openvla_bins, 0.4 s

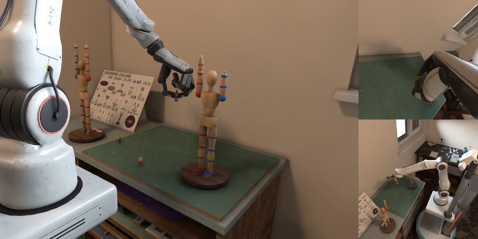R -9 -81 981, -3 96 29, 100 1 4, 1, tips 25 50 154, 26 81 156, 9 64 89, -14 61 79, -31 59 72. Base. Camera 435, 4 -96 -29

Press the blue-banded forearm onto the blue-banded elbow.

173 91 86 130 128 127 0 128 128 128 128 128 128 128 128 128 128 128 128 128 128 128 128 128 128
